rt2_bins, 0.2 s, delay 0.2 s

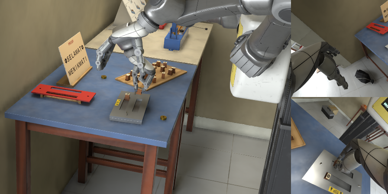R 479 -89 73, 13 1 -99, -99 -7 -13, 5, tips 16 35 134, 17 63 136, 7 49 68, -11 46 60. L 446 400 332, 0 0 -100, -100 0 0, 104, tips 9 10 133, 25 -112 135, 6 -113 135, -11 -113 131. Base. Camera 152 1683 815, 15 -90 -40, -97 -21 9

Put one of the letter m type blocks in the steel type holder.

0 128 127 127 128 128 128 255 128 127 128 128 129 129 128 128 128 128 128 128 128 128 128 128 128 128 0 128 128 128 128 128 128 128 128 128 128 128 128 128 128 128
